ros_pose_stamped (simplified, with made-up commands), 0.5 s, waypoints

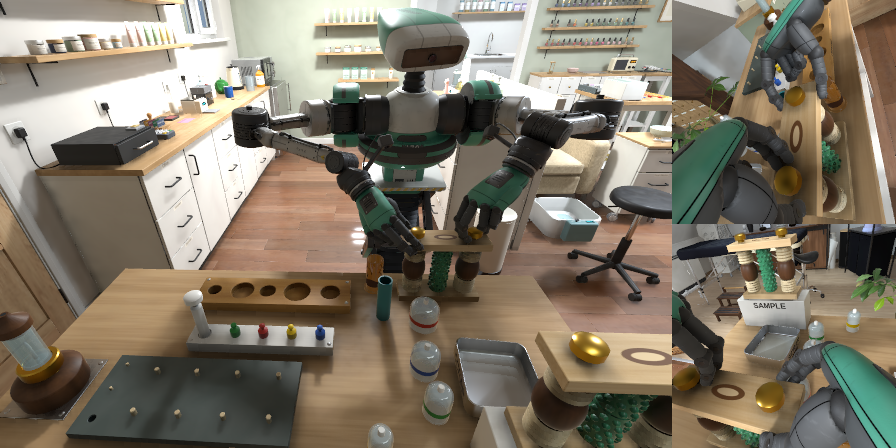R 534 -62 150, 1 70 -71, 100 -1 1, 52, tips 15 13 124, 23 80 126, 7 80 125, -10 43 56, -22 42 51. L 535 65 168, -1 1 -100, -46 89 1, 39, tips 15 -20 124, 24 -73 125, 6 -74 125, -10 -41 61, -22 -40 55. Base. Camera 1111 -194 530, -86 -4 -51, -3 100 -2
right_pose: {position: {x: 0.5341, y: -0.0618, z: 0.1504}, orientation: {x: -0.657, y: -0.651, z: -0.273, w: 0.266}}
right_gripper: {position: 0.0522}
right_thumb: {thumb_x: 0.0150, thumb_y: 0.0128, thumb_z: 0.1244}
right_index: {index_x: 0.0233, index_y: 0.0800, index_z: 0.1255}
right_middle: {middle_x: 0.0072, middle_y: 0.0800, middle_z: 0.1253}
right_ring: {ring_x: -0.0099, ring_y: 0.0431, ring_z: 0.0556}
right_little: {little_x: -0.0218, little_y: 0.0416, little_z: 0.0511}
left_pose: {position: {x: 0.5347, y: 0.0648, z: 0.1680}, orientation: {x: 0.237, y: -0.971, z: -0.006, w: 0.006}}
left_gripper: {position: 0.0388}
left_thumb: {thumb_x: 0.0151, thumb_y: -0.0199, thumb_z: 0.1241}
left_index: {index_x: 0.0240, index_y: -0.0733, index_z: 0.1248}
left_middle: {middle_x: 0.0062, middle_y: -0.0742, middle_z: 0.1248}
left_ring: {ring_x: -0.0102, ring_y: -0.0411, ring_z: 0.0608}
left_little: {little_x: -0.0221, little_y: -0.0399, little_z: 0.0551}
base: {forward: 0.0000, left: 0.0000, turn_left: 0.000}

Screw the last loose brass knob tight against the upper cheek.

right_pose: {position: {x: 0.5340, y: -0.0618, z: 0.1503}, orientation: {x: -0.656, y: -0.652, z: -0.273, w: 0.266}}
right_gripper: {position: 0.0376}
right_thumb: {thumb_x: 0.0168, thumb_y: 0.0431, thumb_z: 0.1174}
right_index: {index_x: 0.0230, index_y: 0.0659, index_z: 0.1235}
right_middle: {middle_x: 0.0061, middle_y: 0.0649, middle_z: 0.1218}
right_ring: {ring_x: -0.0101, ring_y: 0.0430, ring_z: 0.0556}
right_little: {little_x: -0.0212, little_y: 0.0408, little_z: 0.0518}
left_pose: {position: {x: 0.5360, y: 0.0632, z: 0.1700}, orientation: {x: 0.673, y: -0.739, z: 0.002, w: 0.006}}
left_gripper: {position: 0.0383}
left_thumb: {thumb_x: 0.0151, thumb_y: -0.0195, thumb_z: 0.1241}
left_index: {index_x: 0.0240, index_y: -0.0732, index_z: 0.1247}
left_middle: {middle_x: 0.0062, middle_y: -0.0736, middle_z: 0.1248}
left_ring: {ring_x: -0.0104, ring_y: -0.0404, ring_z: 0.0657}
left_little: {little_x: -0.0209, little_y: -0.0387, little_z: 0.0594}
base: {forward: 0.0002, left: -0.0002, turn_left: 0.000}
